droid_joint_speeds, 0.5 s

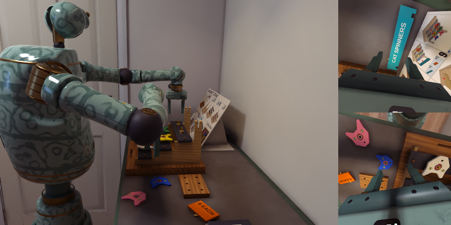R joints 74 38 -79 123 115 -119 -74, 365 -132 128, 1 1 -100, -28 96 0, 67. L joints 81 38 -69 58 113 -117 -38, 590 348 152, 0 0 -100, 100 -9 0, 63. Torso joints 395. Base. Camera 202 -1038 504, 24 94 -24, 97 -24 2

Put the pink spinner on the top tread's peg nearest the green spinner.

[-0.14, 0.53, -0.11, 0.34, -0.30, 0.29, 0.98, 0.39, 0.00, 0.00, 0.00, 0.00, 0.00, 0.00, 0.00, 0.42, 0.000, 0.000, 0.000, 0.000]
